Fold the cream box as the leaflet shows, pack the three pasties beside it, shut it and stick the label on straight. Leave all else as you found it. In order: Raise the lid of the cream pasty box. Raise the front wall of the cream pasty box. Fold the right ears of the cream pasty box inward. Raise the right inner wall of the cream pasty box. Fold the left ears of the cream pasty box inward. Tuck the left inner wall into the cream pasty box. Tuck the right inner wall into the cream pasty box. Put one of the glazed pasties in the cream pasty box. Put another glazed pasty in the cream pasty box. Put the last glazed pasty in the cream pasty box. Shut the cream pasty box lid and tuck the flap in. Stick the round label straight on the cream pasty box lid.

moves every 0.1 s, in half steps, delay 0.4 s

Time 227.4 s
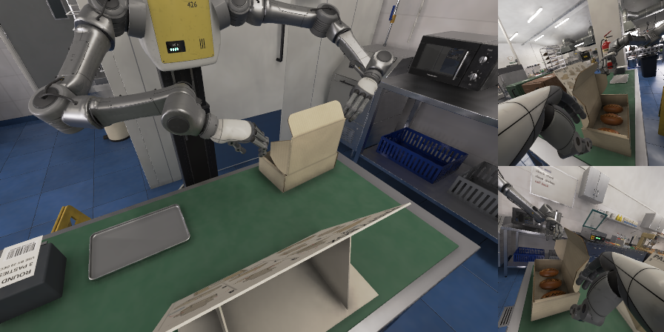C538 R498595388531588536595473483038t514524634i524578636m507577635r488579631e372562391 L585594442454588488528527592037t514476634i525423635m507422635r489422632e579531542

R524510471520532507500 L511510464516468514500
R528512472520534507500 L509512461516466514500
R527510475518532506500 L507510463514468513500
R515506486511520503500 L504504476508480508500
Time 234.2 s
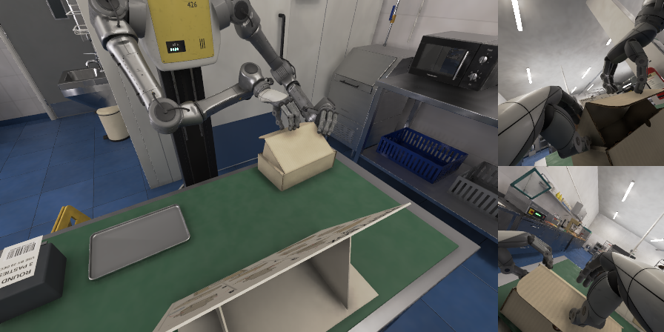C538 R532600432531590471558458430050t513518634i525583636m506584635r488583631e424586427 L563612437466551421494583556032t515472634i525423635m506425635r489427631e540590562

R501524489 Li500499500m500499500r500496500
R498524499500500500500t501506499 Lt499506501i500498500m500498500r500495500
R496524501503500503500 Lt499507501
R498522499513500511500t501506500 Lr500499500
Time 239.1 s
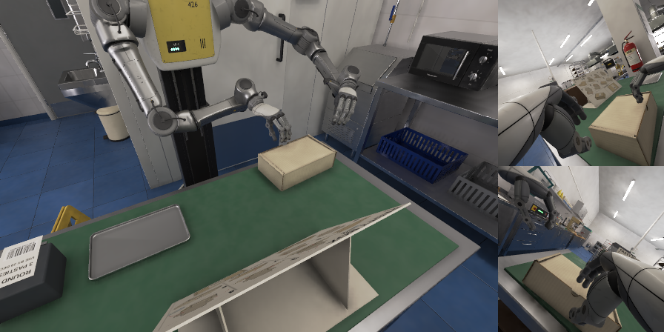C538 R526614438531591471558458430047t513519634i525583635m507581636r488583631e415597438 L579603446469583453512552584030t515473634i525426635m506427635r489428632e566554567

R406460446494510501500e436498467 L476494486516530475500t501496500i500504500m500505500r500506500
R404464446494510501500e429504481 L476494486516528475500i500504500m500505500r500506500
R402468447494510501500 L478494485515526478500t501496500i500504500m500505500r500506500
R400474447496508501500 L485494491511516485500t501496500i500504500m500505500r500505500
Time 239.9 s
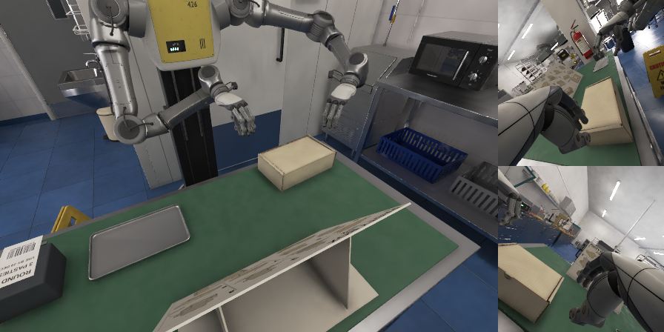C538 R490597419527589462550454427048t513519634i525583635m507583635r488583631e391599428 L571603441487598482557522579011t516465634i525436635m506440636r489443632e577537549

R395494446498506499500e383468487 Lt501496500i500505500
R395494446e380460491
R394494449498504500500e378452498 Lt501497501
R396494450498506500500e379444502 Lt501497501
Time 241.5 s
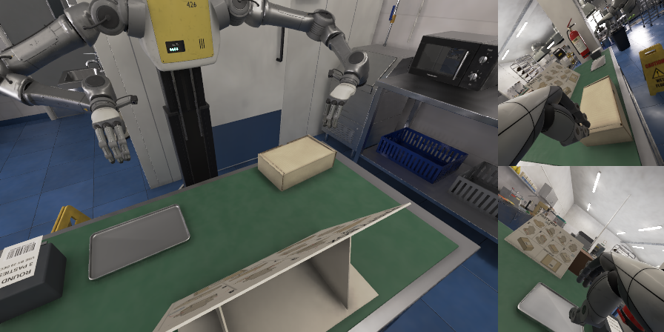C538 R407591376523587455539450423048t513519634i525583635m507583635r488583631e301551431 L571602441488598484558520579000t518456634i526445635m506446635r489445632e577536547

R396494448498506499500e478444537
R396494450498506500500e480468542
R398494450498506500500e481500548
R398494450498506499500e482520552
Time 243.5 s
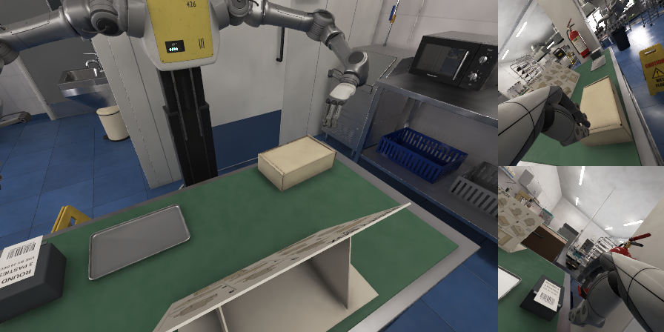C538 R345588344519585451531447421052t513514635i524590637m506574630r488578630e285534459 L571602440488598484558520579000t518456634i526445635m506446635r489445632e577536547

Rm500499495r501500494
Rt500502500m500500498r500500497
R502512501491498496500t501506501i500497501r500501497
R510532498481494490500t501508501i500493501
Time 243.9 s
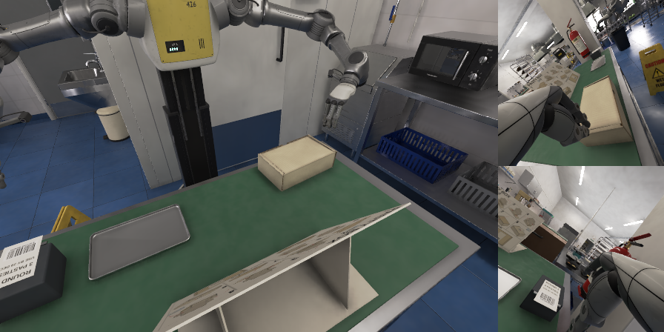C538 R345588344519585451531447421074t509490633i517612634m506547583r489543575e285534459 L571602440488598484558520579000t518456634i526445635m506446635r489445632e577536547

R513552495474492486500t502510500i500490501
R517558494469492485500t502510500i500490500e637752560
R519562495467492486500t502510500i500490500e666720542
R521562495467492486500t502510500i500490500e678674518
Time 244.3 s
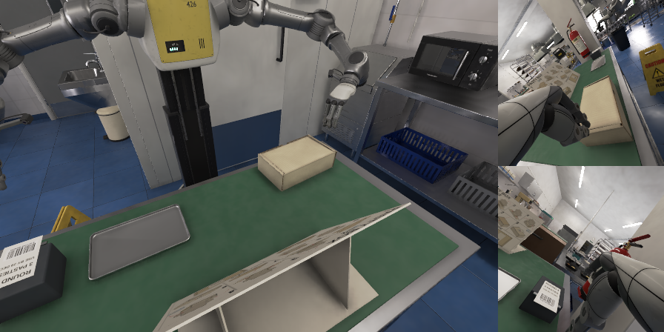C538 R345589343521583448531444423069t509494634i516610635m506547580r489543571e285538461 L571603440488598484558520579000t518456634i526445635m506446635r489445632e577536547

R521566493467494486500t502510500i500490500 L500500502
R521562486472494487500t502510500i500490500
R518556481476496488500t502510500i500489500
R516548473481498488500t502509500i500489500
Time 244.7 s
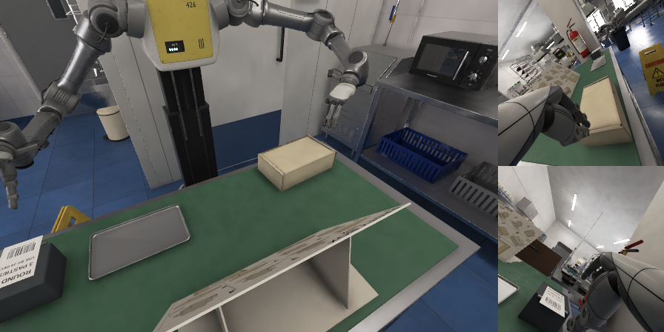C538 R349600341532568434529426439049t511507634i516596636m506547580r489543571e309585473 L571602440488598484558520579000t518456634i526445635m506446635r489445632e577536547

R515542471483500492500t501508500i500489500
R515532469488502495500t501507500i500489500
R515524469493502496500t501507500i500494500
R515514469t501504500
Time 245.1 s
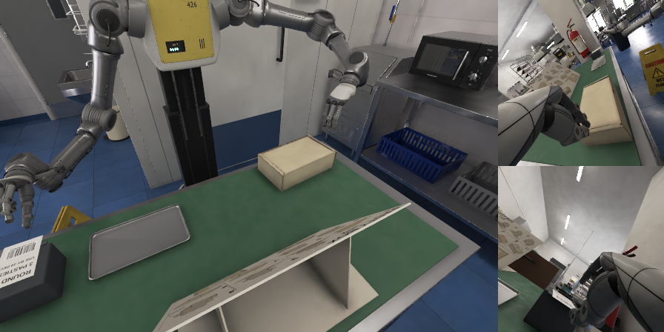C538 R354612338541550424524413456030t513519634i516583636m506547580r489543571e339605469 L571603441488598484558520579000t518456634i526445635m506446635r489445632e577536547

R513504472t500503499i500493498m500500499r500500499
R508500483t500499500i500497500m500500499r501500500
Rt500502500m500499500r500500501
Rt500503500i500498500m500499500r499500500
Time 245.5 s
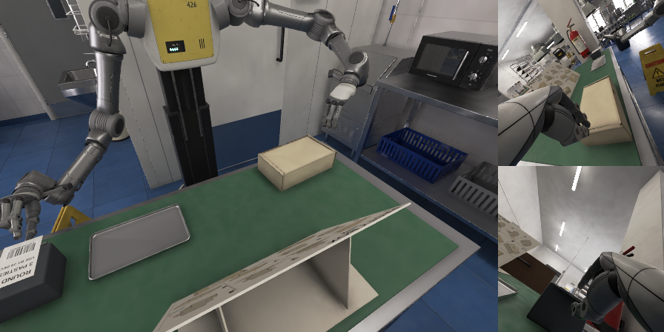C538 R357618331542542420519409463016t515528634i517572636m507547580r489543571e350608460 L571603441488598484558520579000t518456634i526445635m506446635r489445632e577536547

Rt501511498i501489497m500500497r500500497
Rt500501501i499501500m500501500r500500499
Rr500500501
Rt499496501r500500502
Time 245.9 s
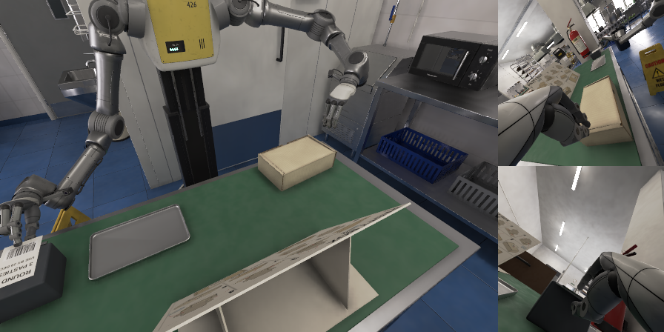C538 R359618328542542420520409463012t515530634i517569636m507547580r489543572e352608456 L571603441488598484558520579000t518456634i526445635m506446635r489445632e577536547

Rm500500501
R497500503i500501500
hold
hold
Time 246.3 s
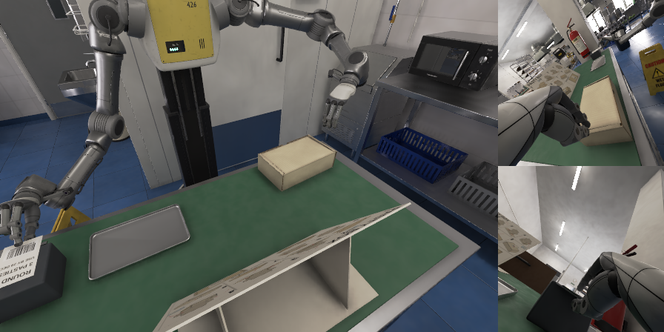C538 R359618328542542420520409463010t516532635i516568635m507547580r489543571e352608456 L571603441488598484558520579000t518456634i526445635m506446635r489445632e577536547

Ri500499500
Rt500503500i500496500
Rt501504500i501495500
Rt501504500i501495500
Rt501504500i501495500
Rt501504500i500495500
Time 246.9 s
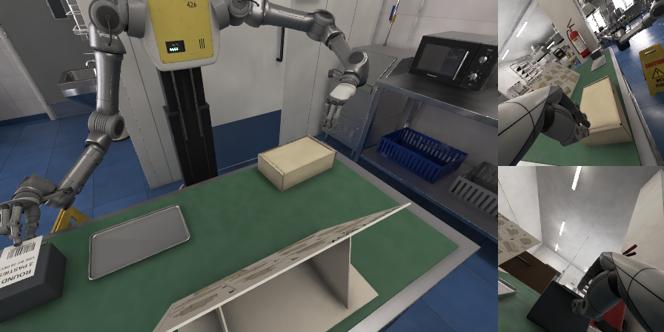C538 R359619328542542420520409462010t516532634i517568635m507547580r489543571e352608457 L571603441488598484558520579000t518456634i526445635m506446635r489445632e577536547

Ri500495500
Rt500504500i500495500
Ri501495500
Rt501504500
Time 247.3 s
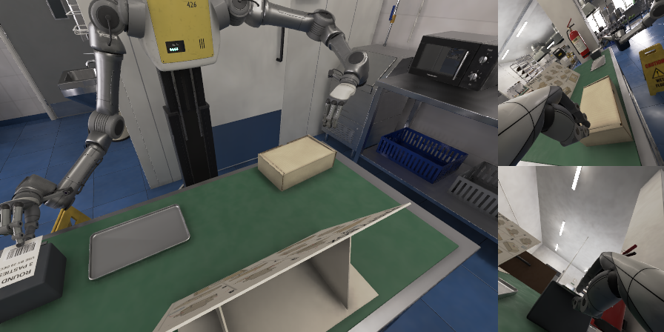C538 R359619328542542420520409462002t516537634i518562636m507547580r489543571e352608457 L571603441488598484558520579000t518456634i526445635m506446635r489445632e577536547

Rt500501500
Rt501506498i501493497m500500498r500500499
Rt501510496i502489495m500500496r500500497
Rt501511496i502488495
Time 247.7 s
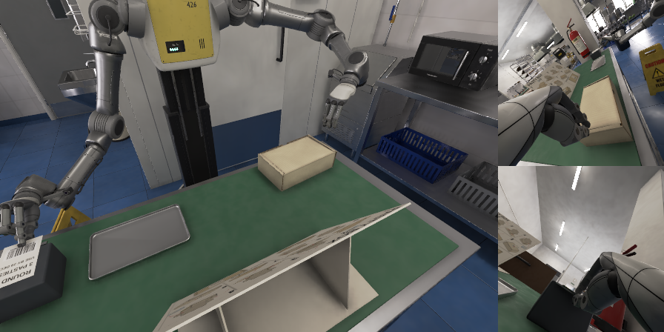C538 R359619328542542420520409463000t517540634i518558636m507547580r489543571e352608457 L571603441488598484558520579000t518456634i526445635m506446635r489445632e577536547

Rt501510497m500500497r500500497
Rt501509497m500500497r500500497
Rt501508497m500500497r500500497
Rt501508497m500500497r500500497
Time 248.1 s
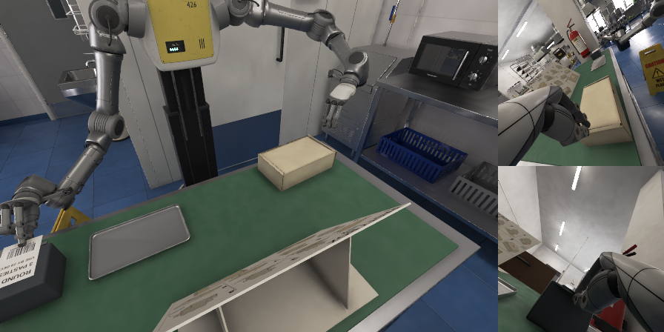C538 R359618328542542420520409463000t517543634i518557635m507547577r489544569e352608456 L571603441488598484558520579000t518456634i526445635m506446635r489445632e577536547

R500492500t501508497m500500497r500501497
R501478498
R501466496t501509497m500500497r500501497
R503460495
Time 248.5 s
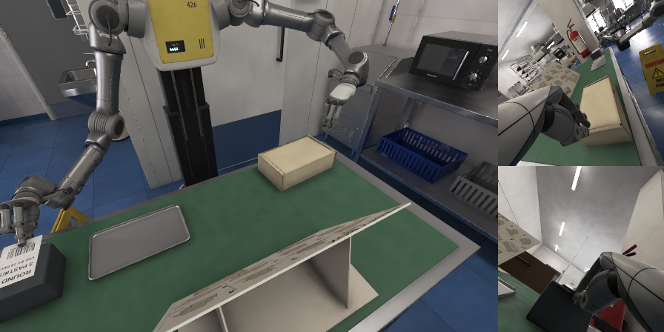C538 R359618328542542420520409463000t517543634i518557636m507547574r489544566e352608456 L571603441488598484558520579000t518456634i526445635m506446635r489445632e577536547

R504456493t500508497m500501497r500501498
R506452490
R505448488
R505444488502500501500t500508498r500501499e481490488
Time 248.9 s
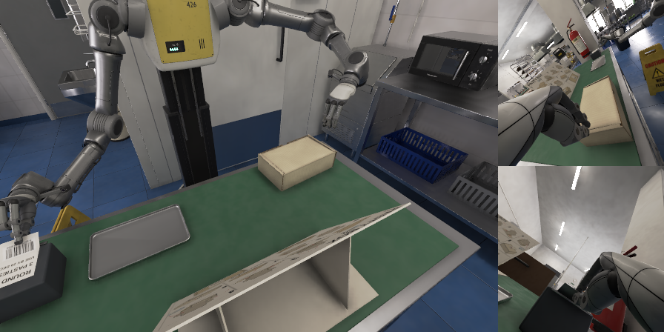C538 R359614327542542420520409462000t517543633i519555635m507547570r489545562e351607457 L571603441488598484558520579000t518456634i526445635m506446635r489445632e577536547

R507436486507500502500e466484488
R508430483510500506500e447474485
R525440494510500506500
R551456512508500506500
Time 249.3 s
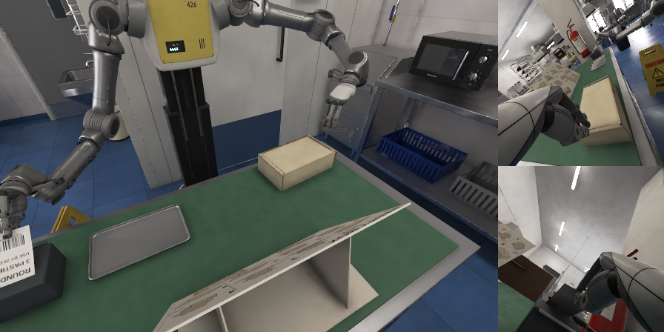C538 R361605325542543420520410462000t517543633i519555635m507548568r489546561e348606456 L571602441488598484558520579000t518456634i526445635m506446635r489445632e577536547

R578474530507500504500
R597484539505500503500
R606490545504498501500
R606492545505498503500
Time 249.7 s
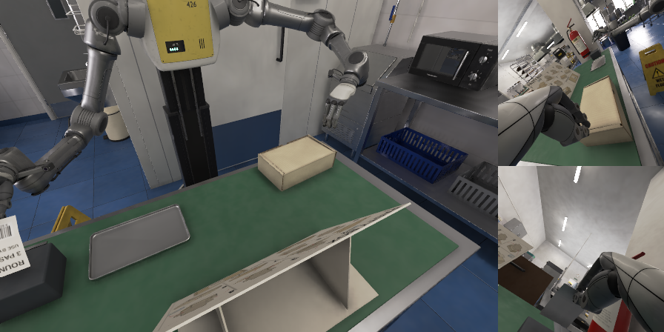C538 R365593322540550423523413456000t517544634i519555635m507548568r489546560e338602454 L571602441488598484558520579000t518456634i526445635m506446635r489445632e577536547

R606492545507500502500
R606492545507500502500e445454462
R606492545505498503500e451450444
R606492545505498503500
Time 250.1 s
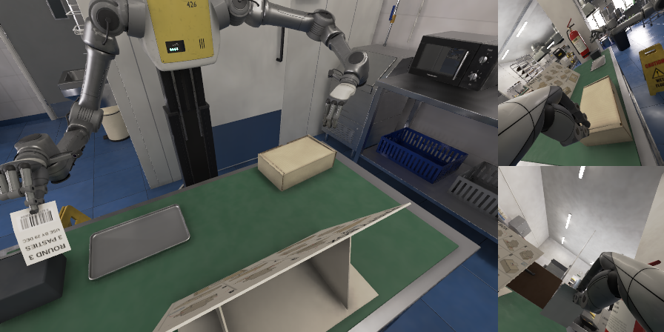C538 R385590330539554425525416452000t517544634i519555635m507548568r489546560e333601458 L571603441488598484558520579000t518456634i526445635m506446635r489445632e577536547

R605494546507498502500
R605494547507500504500
R604494550e540502446
R604494552505498503500
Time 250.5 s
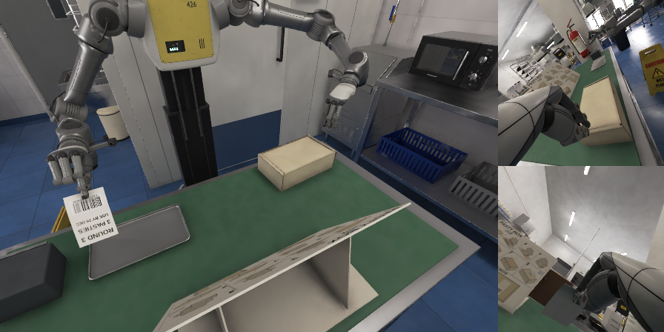C538 R407589339537558427527418449000t517544634i519555635m507548568r489546560e323592452 L571603441488598484558520579000t518456634i526445635m506446635r489445632e577536547

R601496555
R599496557e577536485
R596498562500498500500e581538494
R595500564498498499500e581538502
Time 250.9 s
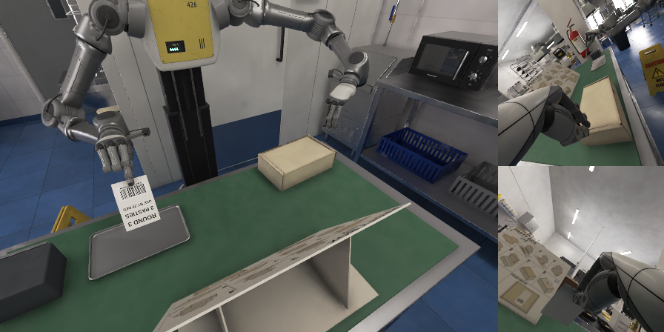C538 R429588348536561429528421446000t517544634i519555635m507548568r489546560e327590441 L571603441488598484558520579000t518456634i526445635m506446635r489445632e577536547

R592502567497498497500e582538512
R590502570495496497500e583536518
R589504572495496497500e581532525
R587504575495496495500e581528527
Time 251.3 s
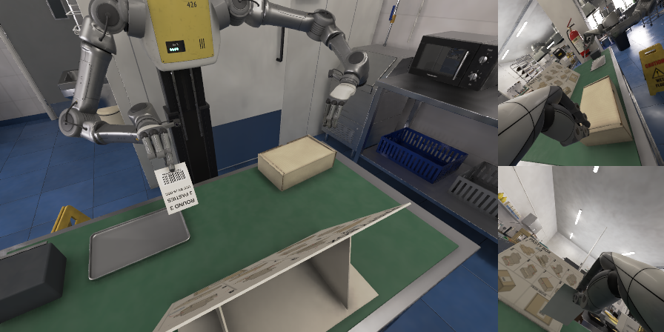C538 R449588360536562430529422445000t517544634i519555635m507548568r489546560e341597437 L571603441488598484558520579000t518456634i526445635m506446635r489445632e577536547

R587504575495498495500e581524527
R587504573495496495500
R587504573495496497500
R587504575493496498500e581512527
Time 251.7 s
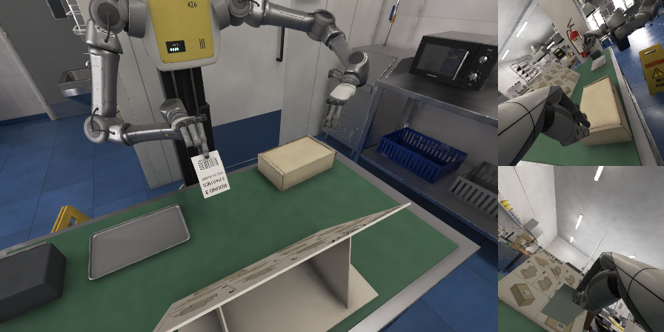C538 R469589374539559429528419448000t517544634i519555635m507548568r489546560e358604441 L571603441488598484558520579000t518456634i526445635m506446635r489445632e577536547

R587502575493496496500e580506523
R587502573495496495500e580502523
R587504575495496497500e581498525
R587504575495498497500e582494522
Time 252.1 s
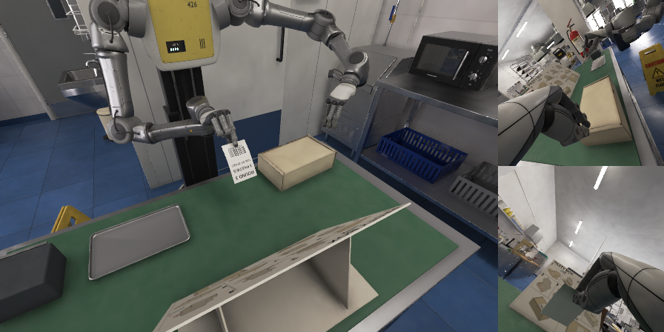C538 R487590389541555427527417452000t517544634i519555635m507548568r489546560e374609448 L571603441488598484558520579000t518456634i526445635m506446635r489445632e577536547

R589504572495498495500e582488514
R588508570495496495500e584478489
R589516564493496496500e589464461
R592528555490498494500e599452450
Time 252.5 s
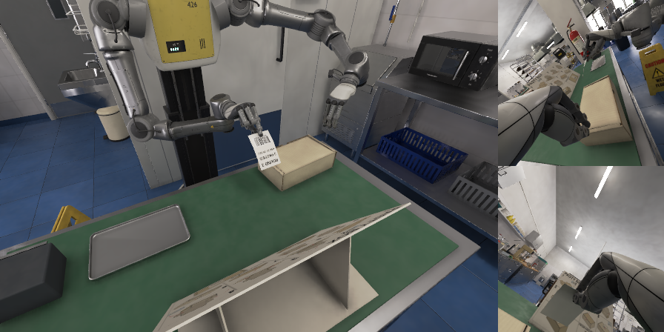C538 R506590404544550425526414457000t517544634i519555635m507548568r489546560e390610453 L571603441488598484558520579000t518456634i526445635m506446635r489445632e577536547

R569524536493498496500e580458465
R531510517e540478486
R503500505
hold
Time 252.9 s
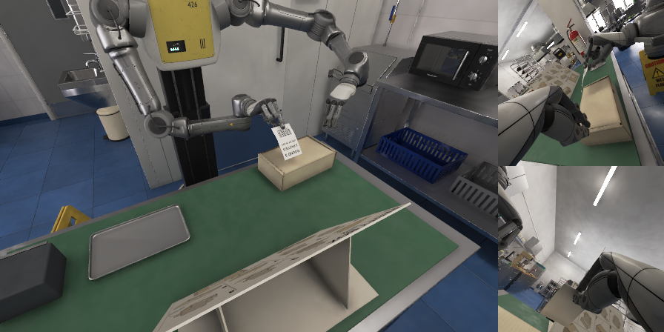C538 R525593418546545423523410462000t517544634i519555635m507548568r489546560e407606452 L571603441488598484558520579000t518456634i526445635m506446635r489445632e577536547

hold
R496510499503502495500e506496499
R494530500507504488500e509494496
R491540504507504488500e510492491
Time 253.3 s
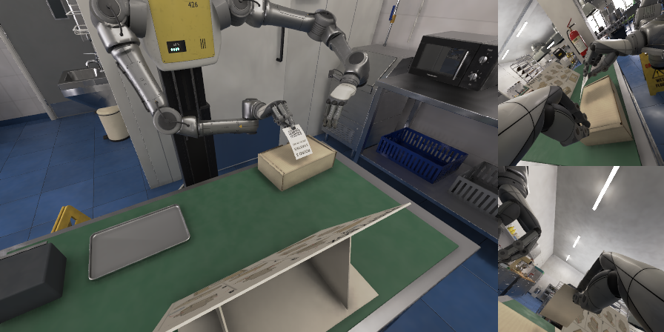C538 R532596421547542423522409464000t517544634i519555635m507548568r489546560e418600447 L571603441488598484558520579000t518456634i526445635m506446635r489445632e578536547

R488540511504502493500e507492488
R487534514e507492486
R487534516e509490487
R489532513e512490489
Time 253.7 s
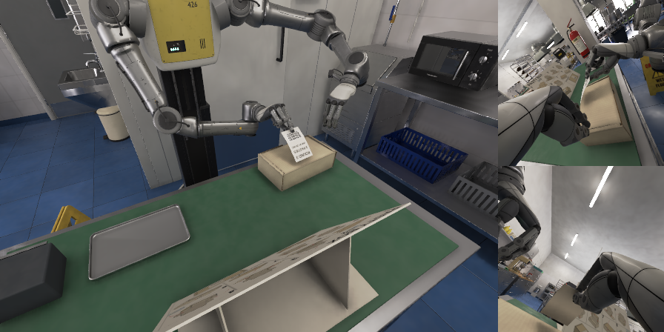C538 R532600421548542423517409461000t517544634i519555635m507548568r489546560e418600447 L571603441488598484558520579000t518456634i526445635m506446635r489445632e577536547

R490530511e512488491
R492528508e511492493
R492524508e510494498
R493518506t502508497e508496500
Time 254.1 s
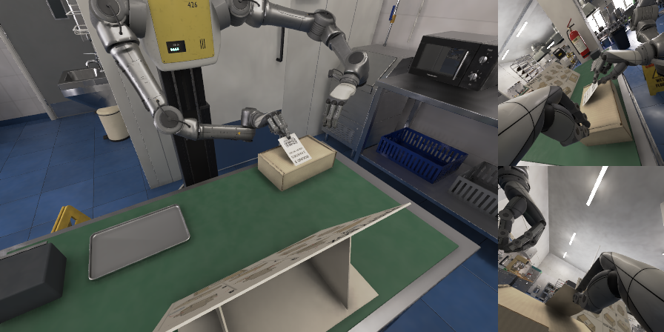C538 R530607424549542423515409460000t517544634i519555635m507548568r489546560e419599444 L571602441488598484558520579000t518456634i526445635m506446635r489445632e578536547

R495508505
hold
hold
hold
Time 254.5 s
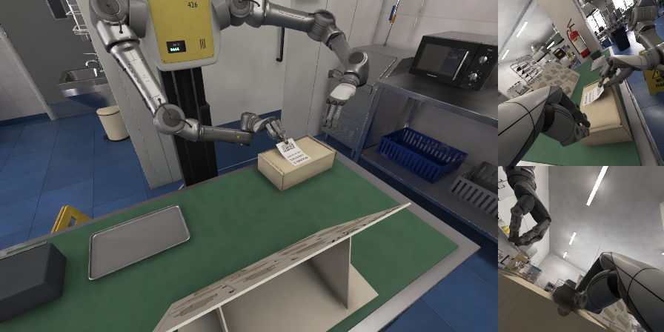C538 R528613426549542423515409460000t517544634i519555635m507548568r489546560e421597443 L571603441488598484558520579000t518456634i526445635m506446635r489445632e577536547

hold
hold
R496496501
hold
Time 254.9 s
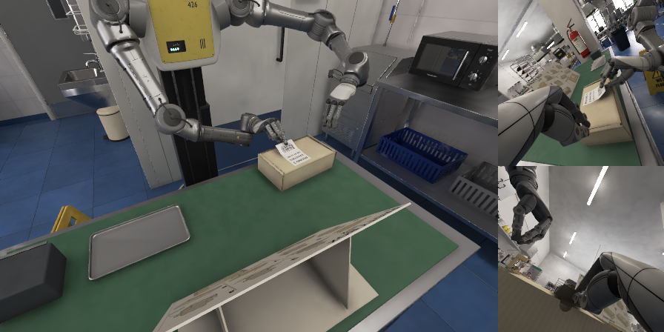C538 R528614426549542423515410460000t517543633i519555635m507548568r489546560e421597443 L571603441488598484558520579000t518456634i526445635m506446635r489445632e577536547

hold
L493498496
L468502471507502494500
L441508445515502488500
L426508428519502485500
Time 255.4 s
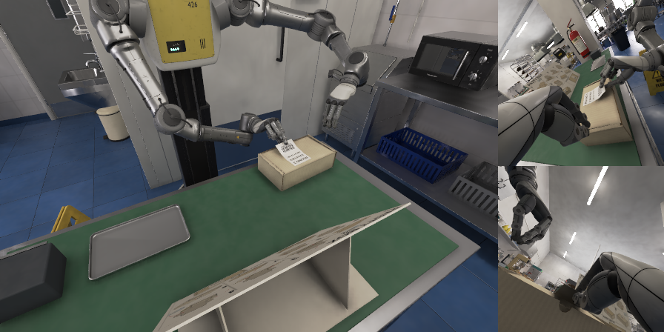C538 R528614426549542423515410460000t517543633i519555635m507548568r489546560e421597443 L571603441488598484558520579000t518456634i526445635m506446635r489445632e577536547

L423508425519502485500e504496396
L423508427519502485500
L426510430519502485500
L426508430519502485500
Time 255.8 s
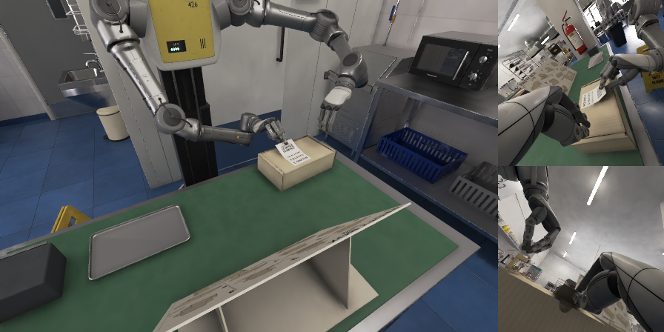C538 R528614426549542423515410460000t517544633i519555635m507548568r489546560e421597443 L564604434493599490560512579000t518456634i526445635m506446635r489445632e579535540

Rt503508497 L426510430519502485500
Rt503508497 L441518445515502488500
Rt503508497 L458528463510502491500
Rt503508497 L480534485
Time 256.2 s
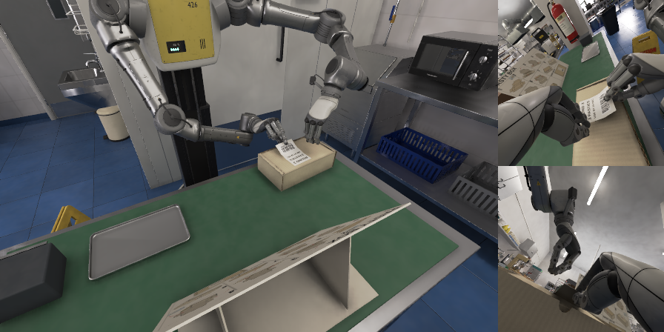C538 R528614426549542423515410460000t517544633i519555635m507548568r489546560e421597443 L550607419503600504561495579000t518456634i526445635m506446635r489445632e579533519

Rt503508497 L493534496
Rt503508497 L499530502
Rt503509498 L496522501
Rt503509498 L497518503
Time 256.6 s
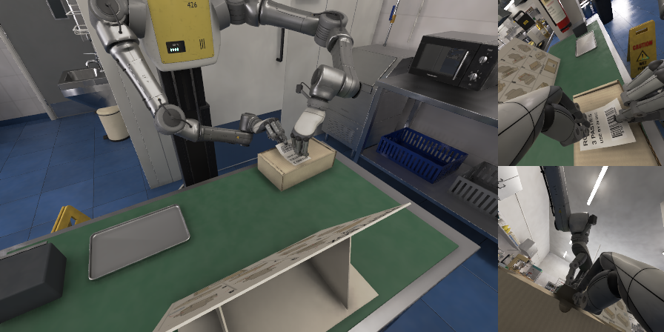C538 R528614426549542423515410460000t517543633i519555635m507548568r489546560e421597443 L540612409511598514561482577000t518456634i526445635m506446635r489445632e574533499

R498498500t503509497 Li499500500
Rt503508497 Li500498501
Rt503508497i501490496 Lt501495499
Rt503509497
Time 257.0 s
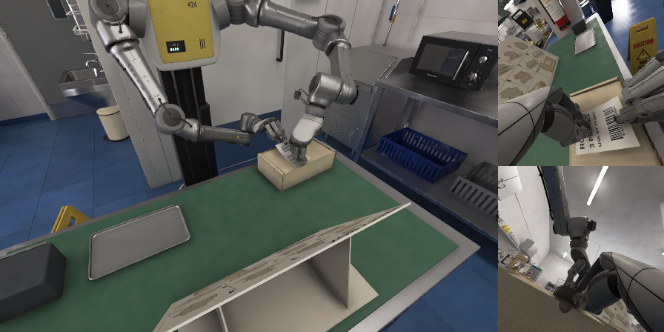C538 R528614426549542423515410460000t517543633i519555635m507548568r489546560e421597443 L539616408510599514561483577000t517457634i525448634m506447634r489445632e573536497

Rt503509497 Lt501495498
Rt500499500i500502500 Li501497501
Rt500499500 Lt501495498
Rt500501500i500502500
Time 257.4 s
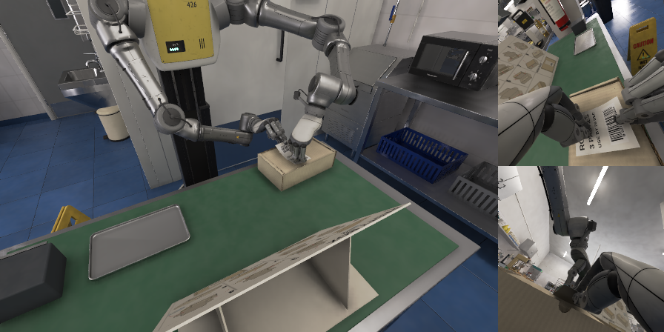C538 R528614426549542423515410460000t517543633i518555635m507548568r489546560e421597443 L539616408510599513561483577000t517459635i524449634m506447634r489445632e572536497

Rt500501500i499502500 Lt501496499i501496501m500499501
R498498500i499502500
Ri500502500 Lt501496498
Ri500502500
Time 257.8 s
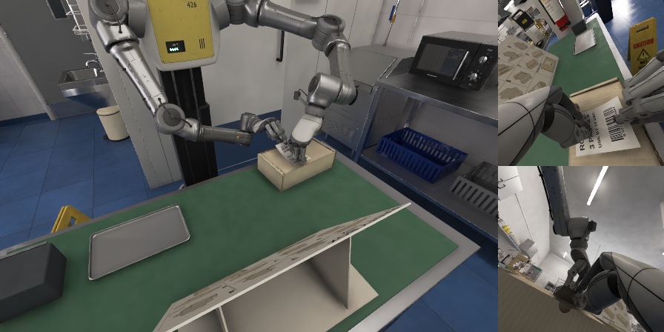C538 R528614426549542423515410460000t517542634i518557635m507548568r489546560e421597443 L539616408510599513561483577000t517459634i524449634m506447634r489445632e572536497

Ri500502500
Ri499502500 Lt501497499
Ri499502500 Li501496502
Ri500502500
